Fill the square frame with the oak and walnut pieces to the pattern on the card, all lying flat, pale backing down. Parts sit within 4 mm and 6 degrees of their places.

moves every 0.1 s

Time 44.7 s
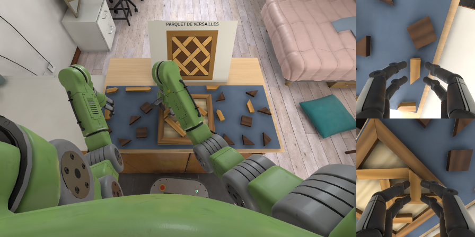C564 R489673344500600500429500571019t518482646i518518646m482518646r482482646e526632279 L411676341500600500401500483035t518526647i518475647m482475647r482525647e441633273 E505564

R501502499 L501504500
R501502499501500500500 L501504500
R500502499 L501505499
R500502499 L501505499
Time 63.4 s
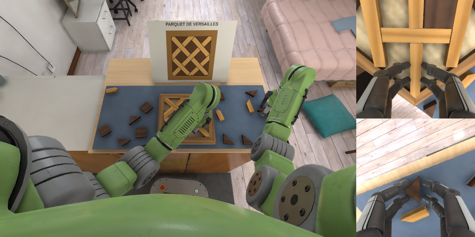C564 R608681346500600500465500406024t518480647i518520647m482520647r482480647e570628279 L521678324500600500571500570021t518518647i518481647m482482647r482519646e468629269 E505564

Rt500505500i500495500m500494500r500505500 L499497499t500501500i500499500m500499500r500501500
Rt500505500i500495500m500494500r500505500 L499492499t500502500i500498500m500498500r500502500
Rt500505500i500495500m500494500r500505500 L498487500t500502500i500498500m500498500r500502500
Rt500501500i500498500m500499500r500501500 L492484502t500507500i500493500m500494500r500507500
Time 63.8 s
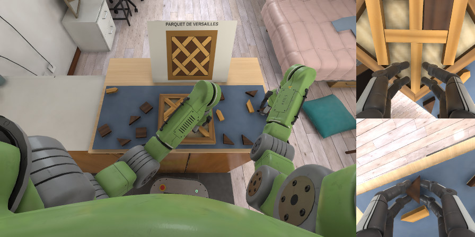C564 R608681346500600500465500406016t519484647i518517647m482516648r482483647e570628279 L521674324500600500571500570026t518521647i518479647m482479647r482521646e468628269 E505564

R499498499t500503499i500495498m500494498r500506498 L484484504t500511500i500488500m500489500r500512500
R499491499t500507497i500490496m500489495r500511496 L473490506t500515500i500484499m500484500r500516500
R497483499t500510496i500486494m500485493r500514494 L465496508r500512500
R488477500500503499500 L458499510t500507500
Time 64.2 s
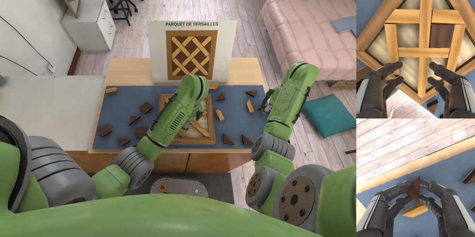C564 R607677346500600500464500407013t519486646i518515646m482514646r482485646e570627279 L509671327501600500571500570056t518536647i518464646m482464647r482536647e464627268 E505564

R475477500500507499500i500488495m500487495 L455499511500499501500
R458483500500511499500 L454500511i500499500
R445491501500515499500 L455500512
R435496501500518499500 L455500512
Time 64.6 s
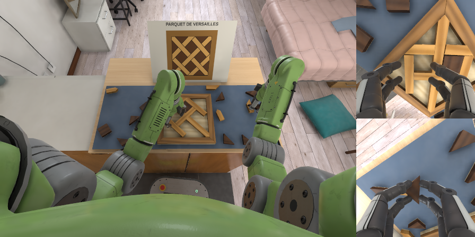C564 R589671347502600501448502415013t519486646i518515646m482514646r482485646e563628277 L490671333500600500571500571059t518538647i518462646m482463647r482537647e458627265 E505564

R431498502500519499500 L455499512
R429500501500519499500 L455500511
R429500501500519499500 L455500512
R429501501500520499500 L455500511
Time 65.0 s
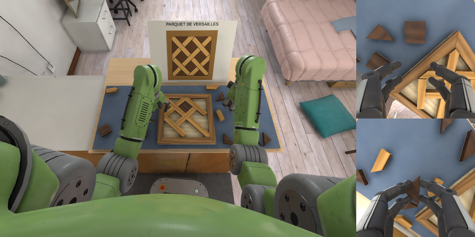C564 R559671347505600500426504432013t519486646i518515646m482514646r482485646e552631274 L471671338500600500571500571059t518538647i518462646m482463647r482537647e454626265 E505564

R429500502501520499500 L455499512500499500500
R429500501501519500500 L456499512
R430499501501519500500 L456499512
R430499501501519499500 L456500511
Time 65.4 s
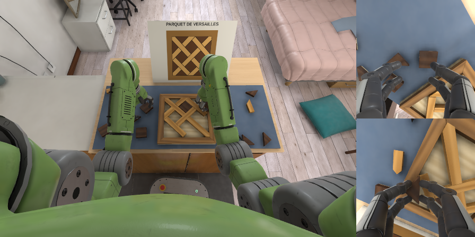C564 R530671348507600500410507456013t519486646i518515646m482514646r482485646e542632276 L453671344501600499570500571059t518538647i518462646m482463647r482537647e451625268 E505564

R430499502501519499500 L456499511
R430499502502520500500 L456499511
R431499501502519500500 L456499511501499501500
R435499501502518499500 L459500510
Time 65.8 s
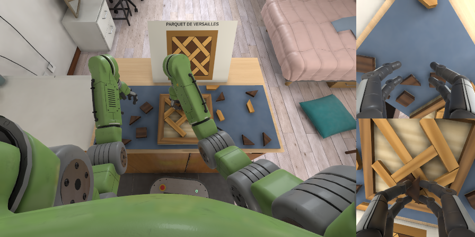C564 R500671349510600500402510483013t519486646i518515646m482514646r482485646e529629282 L434671349501600500570500572059t518538647i518462646m482463647r482537647e447623273 E505564

R443499501502516499500 L465499509
R457502500502512500500 L474498507
R472505500501508501500 L483499504
R487504499 L492499501
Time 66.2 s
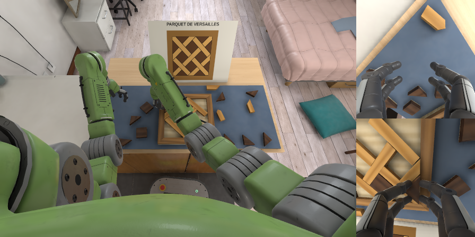C564 R484673350512599499401512499013t519486646i518515646m482514646r482485646e519624286 L424671352501600500570500572059t518538647i518462646m482463647r482537647e444622278 E505564

hold
R502500499501500501500
hold
hold
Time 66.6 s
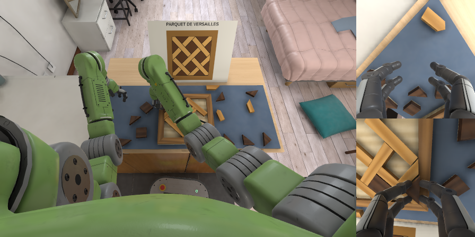C564 R483673350511599500401511500013t519486646i518515646m482514646r482485646e518624286 L423671352500600500569500572059t518538647i518462646m482463647r482537647e443622278 E505564

hold
Rt499509496i501489496m501488496r501513495
L502499499
R503499499
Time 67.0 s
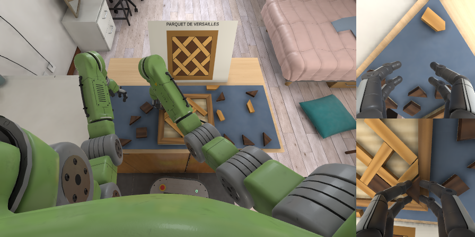C564 R483673350511599500401511500013t519486646i518515646m482514647r482485646e519624286 L424671352500600500569500572059t518538647i518462646m482463647r482537647e443622278 E505564

hold
hold
hold
hold
R500501499
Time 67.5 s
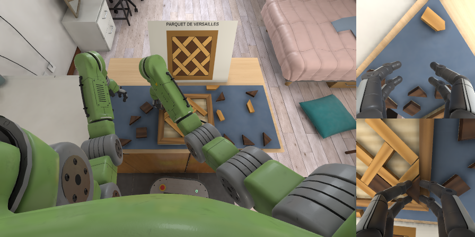C564 R484673350511599500401511500013t519486646i518515646m482514647r482485646e519624286 L424671352500600500569500572059t518538647i518462646m482463647r482537647e443622278 E505564

R500502499500499500500
R501503499
R501504498
R502504498
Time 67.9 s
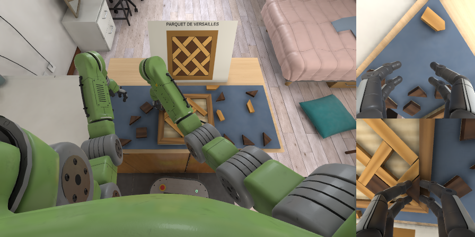C564 R484675350511599500401511499013t519486646i518515646m482514647r482485646e519625286 L424671352500600500569500572059t518538647i518462646m482463647r482537647e443622278 E505564

R503502499500501500500
R503501499
R502501499
R501501499
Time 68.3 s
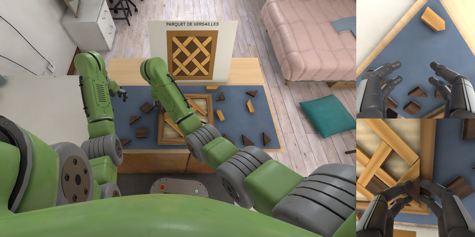C564 R484676350511599500401511500013t519486646i518515646m482514647r482485646e519625286 L424671352500600500569500572059t518538647i518462646m482463647r482537647e443622278 E505564

Ri501488496m501487495r501513495
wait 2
Rt500504499i500494498m501493498r500507498
R501498499t500499500i500499500m500499500r500500501
Ri500501500m500501500r500499500
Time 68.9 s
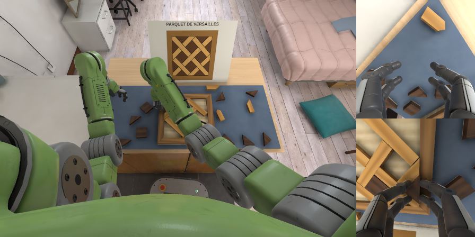C564 R484676350511599500401511500015t519484647i518516647m482515647r482483647e519625286 L424671352500600500569500572059t518538647i518462646m482463647r482537647e443622278 E505564

R501497499t500499500i500502500m500502500r500499500 L503499499
R501495499t500498500i500502500m500502500r500498499 L512500499
R502493498t500497500i500503500m500503500r500497500 L525502499
R511491497500498501500t500491500i500508500m500509500r500491500 L541502499
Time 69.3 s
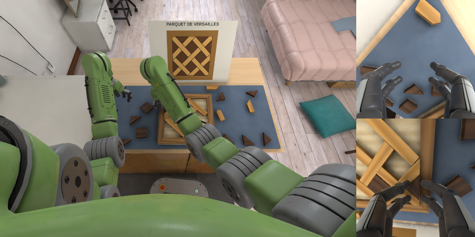C564 R485674350511599500401511499021t519482647i518519647m482518647r482481647e519625286 L431672352500600500569500572059t518538647i518462646m482463647r482537647e445622277 E505564

R522490496500497501500i500507500r500493500 L553501499
R536494494500496501500 L557503498
R547497492499494502500 L555506499
R555500491499493502500 L543509499
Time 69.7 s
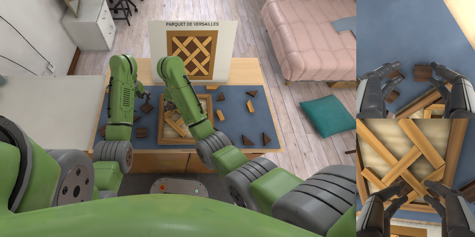C564 R500671348507600501401507492034t519475647i518525647m482525647r482475647e527629282 L453674352499600500570500572059t518538647i518462646m482463647r482537647e451625275 E505564

R559500491499493502500 L530509499
R560500490499492502500 L515505499
R560500490499492502500
R560500490499492502500 L500499499
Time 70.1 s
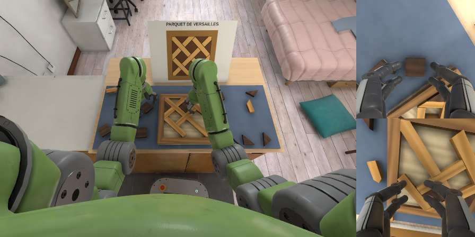C564 R525672344503600501402503481034t519475647i518525647m482525647r482475647e539634273 L459676352500600500569500572059t518538647i518462646m482463647r482537647e453626275 E505564

R560501490499493502500
R556504491499493501500
R550508492499494501500
R538510494500495501500
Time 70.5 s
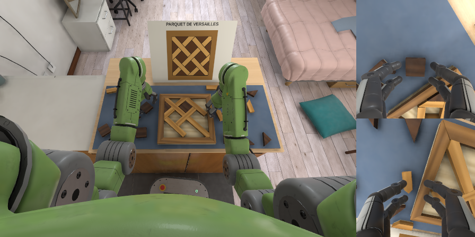C564 R547674340500600500404500472034t519475647i518525647m482525647r482475647e548635268 L458676352500600500569500572059t518538647i518462646m482463647r482537647e452626276 E505564

R525510496500497500500
R513506497500498499500
hold
hold
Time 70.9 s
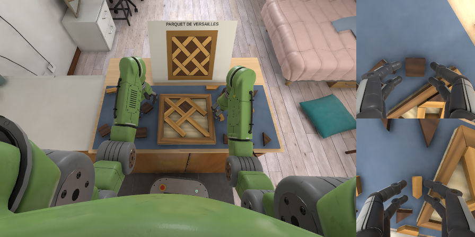C564 R552676340500600500405500469034t519475647i518525647m482525647r482475647e550637266 L459676352500600500569500572059t518538647i518462646m482463647r482537647e452626275 E505564

hold
hold
hold
R499500499
hold
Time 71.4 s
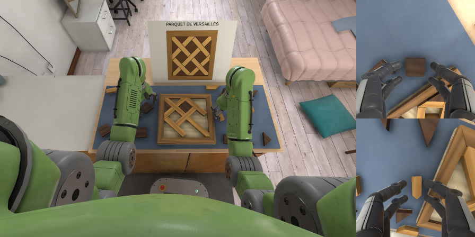C564 R552676340500600500405500469034t519475647i518525647m482525647r482475647e549637266 L458676352500600500569500572059t518538647i518462646m482463647r482537647e452626275 E505564

hold
hold
R501501499
R502503499
R502504500
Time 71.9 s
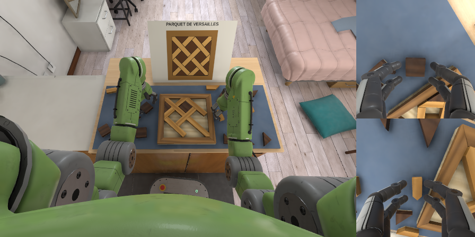C564 R552677340500600500405500469034t519475647i518525647m482525647r482475647e549637266 L459676352500600500569500572059t518538647i518462646m482463647r482537647e452626275 E505564

R501504500
R500504499
R500505499
R500505499
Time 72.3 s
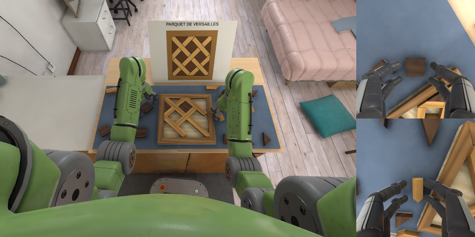C564 R553679340500600500405500469034t519475647i518525647m482525647r482475647e550638266 L459676352500600500569500572059t518538647i518462646m482463647r482537647e452626275 E505564

R500504499
R502502499
R503502500
R504502501
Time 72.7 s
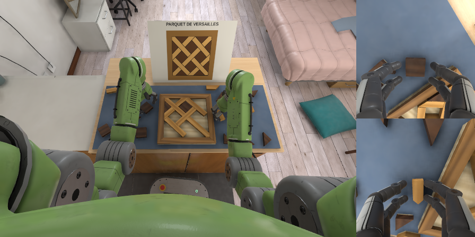C564 R553681340500600500405500469035t519475647i518525647m482525647r482475647e550638265 L459676352500600500569500572059t518538647i518462646m482463647r482537647e452626276 E505564

R505501501
R505501500
R503500500
R500497499
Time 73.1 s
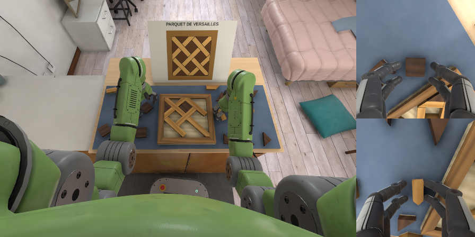C564 R555681341500600500405500469035t519475647i518525647m482525647r482475647e550638266 L458676352500600500569500572059t518538647i518462646m482463647r482537647e452626275 E505564

R498495498
R497494498
hold
R498498499
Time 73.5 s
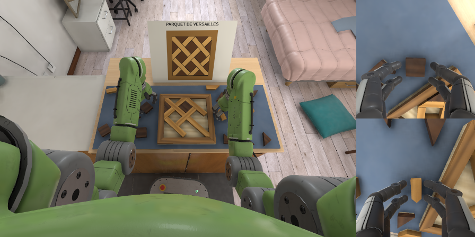C564 R554679340500600500405500469034t519475647i518525647m482525647r482475647e550638266 L459676352500600500569500572059t518538647i518462646m482463647r482537647e452626276 E505564

hold
R500499499
hold
R500501499
R500504499
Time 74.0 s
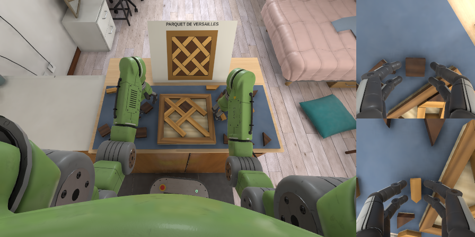C564 R554680340500600500405500469034t519475647i518525647m482525647r482475647e550638266 L459676352500600500569500572059t518538647i518462646m482463647r482537647e452626275 E505564

R499504499500499500500
R499503499
hold
R500500499
Rm500500499
hold
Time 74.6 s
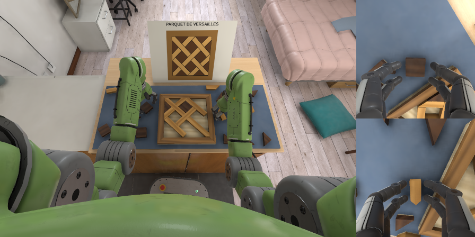C564 R554681340500600500405500468034t519475647i518525647m482525646r482475647e550638266 L459676352500600500569500572059t518538647i518462646m482463647r482537647e452626275 E505564

Ri500499500m500499500r500501500
Rt499505500i500495500m500496500r500505500
hold
Rt500505500i500495500m500495500r500505500
Rt500505500i500495500m500495500r500505500
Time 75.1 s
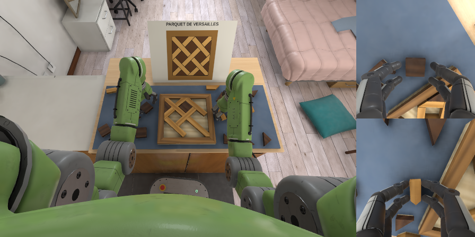C564 R554681340500600500405500468024t518480647i518520647m482521646r482480647e550638266 L459676352500600500569500572059t518538647i518462646m482463647r482537647e452626275 E505564

Rt500505500i500495500m500495500r500505500
Rt500502500i500498500m500495500r500505500
Rt500502499i500496499m500496499r500504499
R500500499t500506498i500490497m500492497r500509497
Rt500510496i500486494m500487494r500513494
Ri500486494r500514494
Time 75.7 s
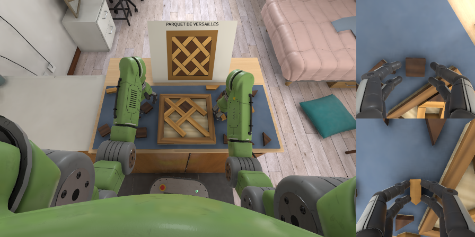C564 R554681340500600500405500468019t518482647i518518647m482518646r482482646e550638266 L459676352500600500569500572059t518538647i518462646m482463647r482537647e452626275 E505564

R500494499r500513495
R500486499i500487495m500488496
R497480502500505500500
R491477505500512500500
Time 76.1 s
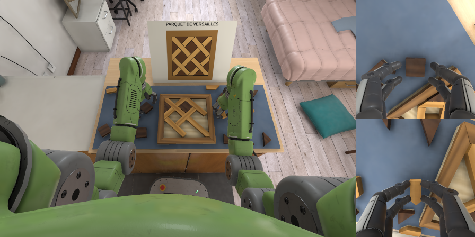C564 R553675341500600500404500473019t518482646i518518646m482518646r482483646e550637267 L458676352500600500569500572059t518538647i518462646m482463647r482537647e452626276 E505564

R482481511500521500500
R475489516500530500500e493490519
R470495519500537500500
R467497521500542500500
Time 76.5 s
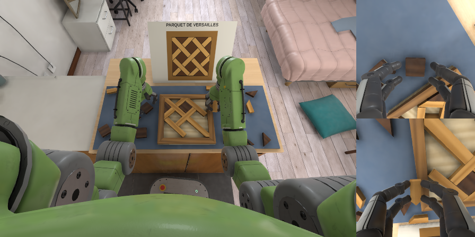C564 R542672348501600500402501519019t518482646i518518646m482518646r482483646e547634274 L459677352500600500569500572059t518538647i518462646m482463647r482537647e452626275 E505564

R467499521500542501500
R470498519501538501500
R476501515501531500500
R483505510501523500500
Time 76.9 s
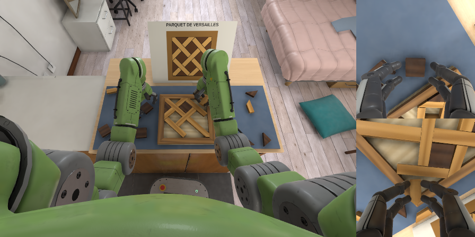C564 R530673356501600499424501565019t518483646i518518646m482518646r482483646e542632282 L459677351500600500569500572059t518538647i518462646m482463647r482537647e453626275 E505564

R490505505501513501500
R497502501501505501500
hold
hold
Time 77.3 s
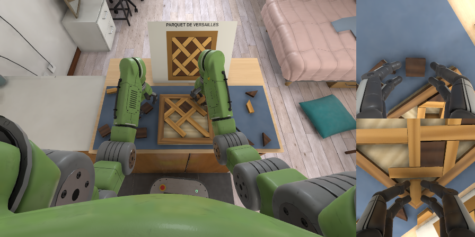C564 R528674357500600500429500571019t518483646i518518646m482518646r482483646e541632284 L459677352500600500569500572059t518538647i518462646m482463647r482537647e452626275 E505564

R500499499
hold
L500500499
R501501499 L500502499
R501502499 L500504499
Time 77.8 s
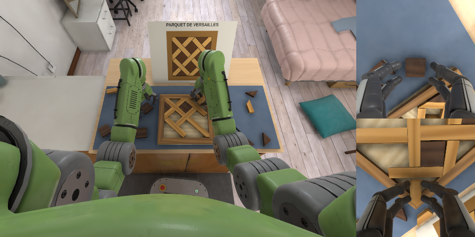C564 R529674357500600500429500571019t518483646i518518646m482518646r482483646e541632283 L459677351500600500570500572059t518538647i518462646m482463647r482537647e452626275 E505564

R501502499 L500505499
R500502499 L500505499
R500502499 L500505499
R500502499 L500505499
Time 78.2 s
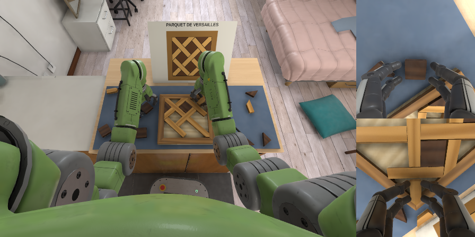C564 R528676357500600500429500571019t518483646i518518646m482518646r482483646e541632283 L458680351500600500569500572059t518538647i518462646m482463647r482537647e452627275 E505564

R500503498 L500505499
R500503498 L500504499
R500502498 L500503499
hold
